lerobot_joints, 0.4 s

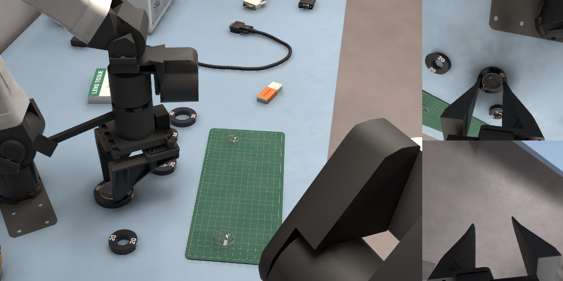R joints 0 24 76 79 89 1, 396 -294 116, 0 2 -100, 1 100 2, 75. L joints 25 -14 140 55 90 23, 185 222 22, -1 0 -100, 4 100 0, 47. Camera 30 -460 626, 34 72 -61, 90 -44 -2
{"right_j1.pos": 0.4, "right_j2.pos": 24.1, "right_j3.pos": 76.4, "right_j4.pos": 79.4, "right_j5.pos": 88.9, "right_j6.pos": 0.9, "right_grip.pos": 100, "left_j1.pos": 25.1, "left_j2.pos": -14.0, "left_j3.pos": 140.0, "left_j4.pos": 54.6, "left_j5.pos": 89.7, "left_j6.pos": 22.6, "left_grip.pos": 63}

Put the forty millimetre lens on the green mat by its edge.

{"right_j1.pos": 0.4, "right_j2.pos": 24.1, "right_j3.pos": 76.4, "right_j4.pos": 79.4, "right_j5.pos": 88.9, "right_j6.pos": 0.9, "right_grip.pos": 100, "left_j1.pos": 25.0, "left_j2.pos": -13.9, "left_j3.pos": 139.9, "left_j4.pos": 54.7, "left_j5.pos": 89.7, "left_j6.pos": 22.6, "left_grip.pos": 55}
